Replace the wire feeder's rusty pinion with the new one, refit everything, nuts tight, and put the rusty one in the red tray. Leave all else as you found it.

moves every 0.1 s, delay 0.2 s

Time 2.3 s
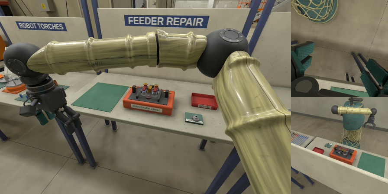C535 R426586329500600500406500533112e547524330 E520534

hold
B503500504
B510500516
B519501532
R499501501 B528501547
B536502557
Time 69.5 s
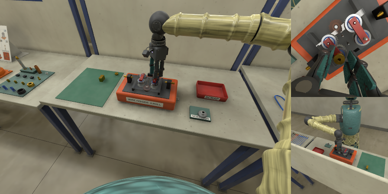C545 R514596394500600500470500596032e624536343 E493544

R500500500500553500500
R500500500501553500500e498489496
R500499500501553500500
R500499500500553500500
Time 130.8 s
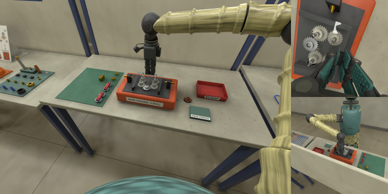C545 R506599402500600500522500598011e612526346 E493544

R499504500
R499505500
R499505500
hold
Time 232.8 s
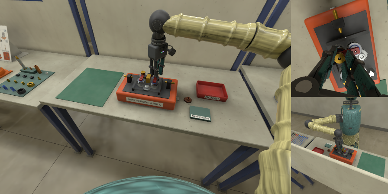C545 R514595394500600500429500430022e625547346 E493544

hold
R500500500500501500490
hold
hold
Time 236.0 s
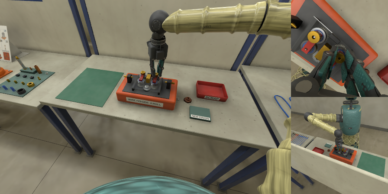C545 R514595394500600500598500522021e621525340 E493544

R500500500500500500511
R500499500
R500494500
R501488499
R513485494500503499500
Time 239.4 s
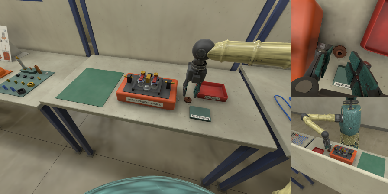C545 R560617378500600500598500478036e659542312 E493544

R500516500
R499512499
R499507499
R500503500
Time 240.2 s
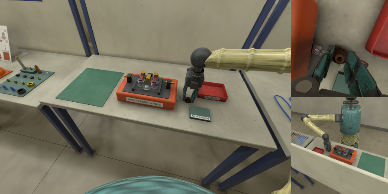C545 R560625378500600500598500478034e658545313 E493544

hold
hold
R500499500
R500495500
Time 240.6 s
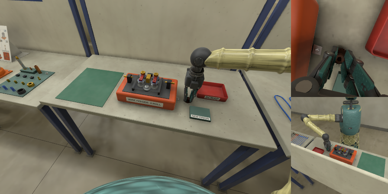C545 R560625378500600500598500478019e658545313 E493544

R500489499
R499483499
R500478500
R508474505
R518473509
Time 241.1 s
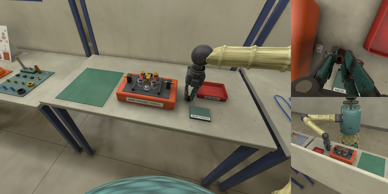C545 R560621378500600500598500478019e659543312 E493544

R532481515e511507486
R544488522e514513484
R549493525
R548494524
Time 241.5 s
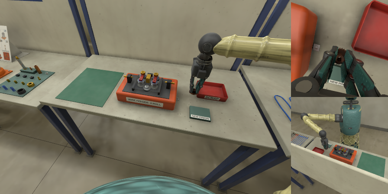C545 R568611382500600500598500478019e662543308 E493544

R542498521
R534503518
R521509511
R508511504
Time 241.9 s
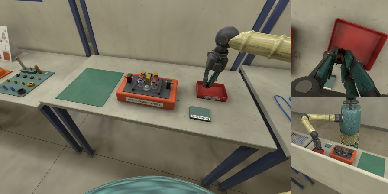C545 R588609392499600500598501478019e667548301 E493544

R501507500
hold
hold
R505501500
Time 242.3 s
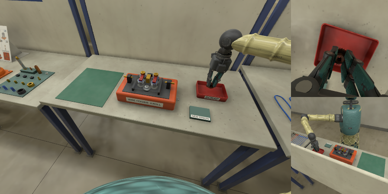C545 R594612395500600500598500478019e667550300 E493544

R511503500
R510510499
R504516499
R500520499
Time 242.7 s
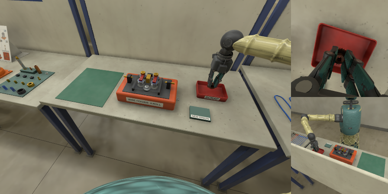C545 R596613395500600500598500478019e668551299 E493544

R500519499
R500515499
R500510500
R499505500
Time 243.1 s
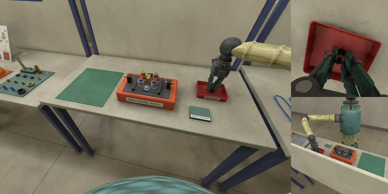C545 R597621395500600500598500478019e669553299 E493544

R499502500
hold
hold
R500500500
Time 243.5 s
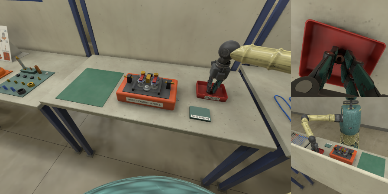C545 R597624395500600500598500478019e669553299 E493544

hold
hold
hold
R499499500
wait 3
R500500500500500500521
hold
hold
R499499499
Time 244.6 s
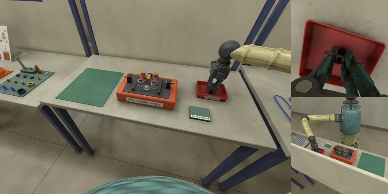C545 R598624395500600500598500478024e669553299 E493544

R499498499
R499493499
R499486500
R499472500
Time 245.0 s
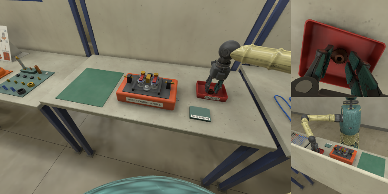C545 R598624395500600500598500478040e669553299 E493544

R499460500500500500540
R499453500500500500540
R499451499500500499540
R499450500500500499540
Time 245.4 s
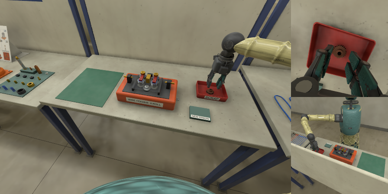C545 R597613395500600500598500478045e669551298 E493544

R499452500499500500530
R499458500
R499466500
R499476500e497494502
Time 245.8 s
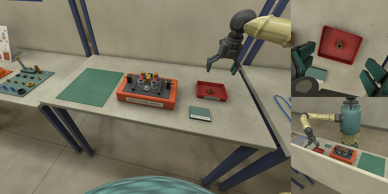C545 R597592395500600500598500478112e668544298 E493544

R500486500e499500502
R500495500e499500502
hold
hold
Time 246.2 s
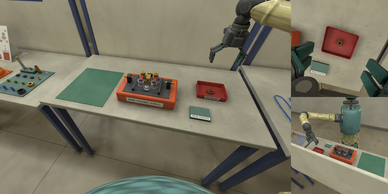C545 R597581395500600500598500478112e666541298 E493544

hold
R499499500
hold
hold
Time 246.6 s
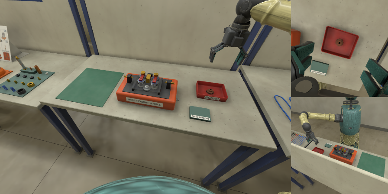C545 R597581395500600500598500478112e666541298 E493544

hold
hold
hold
hold
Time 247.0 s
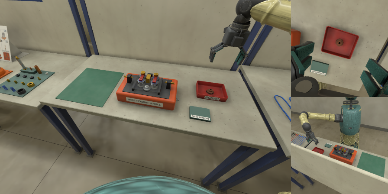C545 R597581395500600500598500478112e666541298 E493544

done
